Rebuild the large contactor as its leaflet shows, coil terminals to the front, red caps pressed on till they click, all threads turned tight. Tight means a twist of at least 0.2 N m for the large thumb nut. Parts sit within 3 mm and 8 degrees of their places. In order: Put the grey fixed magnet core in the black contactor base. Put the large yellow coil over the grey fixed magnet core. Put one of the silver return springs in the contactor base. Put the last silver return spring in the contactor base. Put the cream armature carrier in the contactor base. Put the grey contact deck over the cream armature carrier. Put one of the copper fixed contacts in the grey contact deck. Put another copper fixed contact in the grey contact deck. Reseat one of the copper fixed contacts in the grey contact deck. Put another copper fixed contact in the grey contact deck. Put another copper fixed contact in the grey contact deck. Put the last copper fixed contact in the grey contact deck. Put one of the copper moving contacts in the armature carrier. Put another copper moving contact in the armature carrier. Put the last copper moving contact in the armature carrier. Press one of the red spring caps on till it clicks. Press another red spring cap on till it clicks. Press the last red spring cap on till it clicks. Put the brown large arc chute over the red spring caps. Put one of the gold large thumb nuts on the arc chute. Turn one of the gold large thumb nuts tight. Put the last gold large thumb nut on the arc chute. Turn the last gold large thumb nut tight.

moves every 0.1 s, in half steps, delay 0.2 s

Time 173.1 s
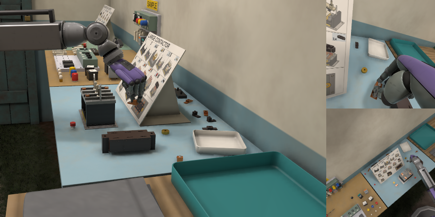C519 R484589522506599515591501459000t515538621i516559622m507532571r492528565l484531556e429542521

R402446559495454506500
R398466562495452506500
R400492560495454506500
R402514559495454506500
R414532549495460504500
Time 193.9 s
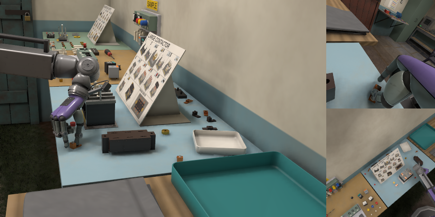C519 R443613487515597480439493421003t515532621i516564622m507536586r491532578l482533570e424565520

R498472497501470502500t500493502i499509501m500501502r500500502l500500502
R496490495502454503500i499509502
R496500495502440503500t499493502r500500502l500501504
R496502495502430503500t500505498i501495499m500500499r500500498l501500500
R498500494502422503500t500498501i500499500m500500501r499500500l500501501
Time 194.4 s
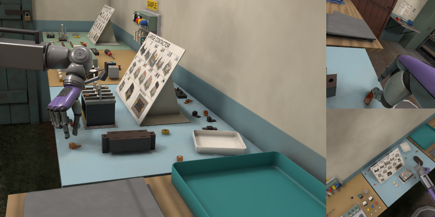C519 R443608487518597486464493407005t515531622i515567623m507536586r492531578l482532570e415560519

R498498494501420504500
R498500494501420504500r500500501
R498500494499420506500t500498500
R498500494498420504500
R498500494498420504500
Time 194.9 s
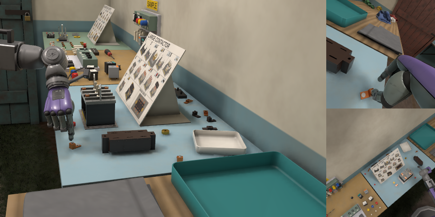C519 R443608486517599499530494405006t515530622i515566623m507536587r491531579l482533570e397560512

R499500493498420504500
R501498494497420502500
R501498494498420501500
R499500496497420502500
R501500494496420501500
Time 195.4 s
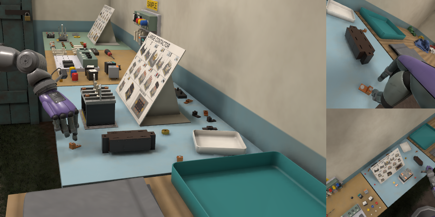C519 R442609486510599506583495445007t515530622i515566623m507536587r491531579l482533570e388559499

R502500496496420501500
R500498497497420500500
R500498497497420500500
R500500497497420500500
R500500497494420499500
